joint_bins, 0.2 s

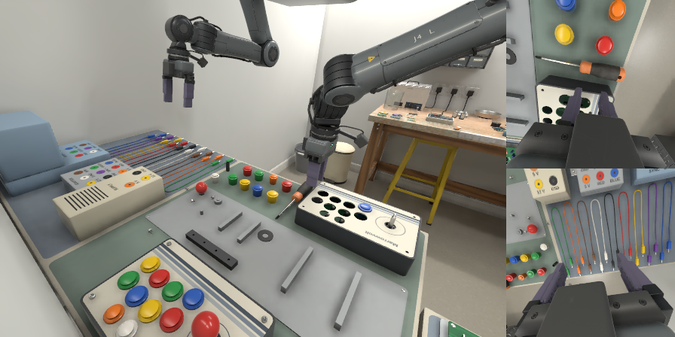R joints -31 -6 8 137 8 -95 -19, 275 -290 223, 17 0 -99, 0 -100 0, 94. L joints 45 46 -106 114 -51 -47 56, 204 192 79, 0 0 -100, -100 0 0, 33. Torso joints 652. Base. Camera 750 375 400, -71 -51 -48, -60 80 4

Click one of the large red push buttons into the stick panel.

128 128 128 128 128 128 128 255 123 92 136 115 100 121 162 90 128 128 128 128
